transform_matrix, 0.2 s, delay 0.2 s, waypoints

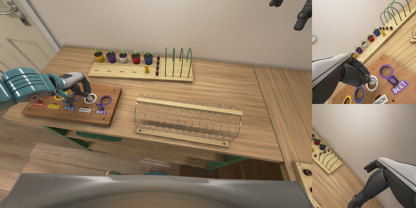R 502 -308 388, 0 0 -100, 100 0 0, 96, tips 15 -12 123, 21 106 124, 4 106 125. L 451 302 101, 7 -1 -100, -99 10 -7, 0, tips 15 -40 125, 23 -55 125, 6 -55 125. Base. Head 2 58. Camera 131 2 543, 53 1 -85, 3 -100 0
right matrix: -0.001 1.000 0.000 0.502 1.000 0.001 0.001 -0.308 0.001 0.000 -1.000 0.388; gripper: 0.096; thumb: 0.015 -0.012 0.123; index: 0.021 0.106 0.124; middle: 0.004 0.106 0.125
left matrix: -0.096 -0.993 0.068 0.451 -0.995 0.096 -0.009 0.302 0.003 -0.068 -0.998 0.101; gripper: 0.000; thumb: 0.015 -0.040 0.125; index: 0.023 -0.055 0.125; middle: 0.006 -0.055 0.125
base: 0.000 0.000 0.000
head: 0.027 1.015

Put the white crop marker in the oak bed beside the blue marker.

right matrix: 0.000 1.000 0.000 0.502 1.000 0.000 0.000 -0.308 0.000 0.000 -1.000 0.388
left matrix: -0.104 -0.992 0.066 0.425 -0.995 0.104 -0.009 0.322 0.003 -0.067 -0.998 0.102; thumb: 0.015 -0.044 0.123; index: 0.023 -0.054 0.125; middle: 0.006 -0.054 0.125
